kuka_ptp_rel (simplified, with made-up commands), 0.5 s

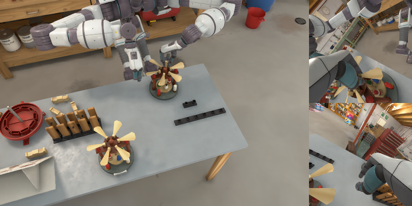R joints 151 57 -97 128 71 -90 85, 655 -204 272, 4 -1 -100, 96 -27 4, 7, tips 21 39 154, 23 78 155, 9 54 93. L joints 133 47 -88 117 124 -61 -59, 582 12 209, 18 -16 -97, 49 87 -5, 0, tips 22 -46 153, 24 -71 155, 9 -56 79. Torso joints 322. Base. Camera 1475 -479 1299, -50 23 -83, 42 91 0

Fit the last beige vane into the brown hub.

R: PTP_REL {A1 0.03, A2 -0.01, A3 0.02, A4 0.06, A5 0.01, A6 -0.04, A7 0.05}
R: GRIP(6.8)
L: PTP_REL {A1 0.89, A2 1.00, A3 1.37, A4 0.93, A5 1.06, A6 -1.24, A7 0.92}
